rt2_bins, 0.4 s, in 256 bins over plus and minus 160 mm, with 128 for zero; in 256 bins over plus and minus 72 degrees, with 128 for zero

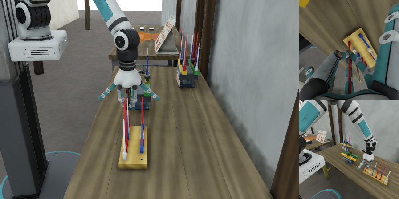R 440 -378 126, 0 0 -100, -17 -98 0, 3, tips 0 -8 148, 113 -37 129, 6 8 148, -6 8 149, -112 -37 130. Base. Camera 361 -1269 561, 16 89 -42, 98 -17 2

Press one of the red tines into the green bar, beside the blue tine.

0 128 128 135 128 128 128 255 128 128 127 124 129 132 127 126 127 128 129 126 132 129 131 128 128 128
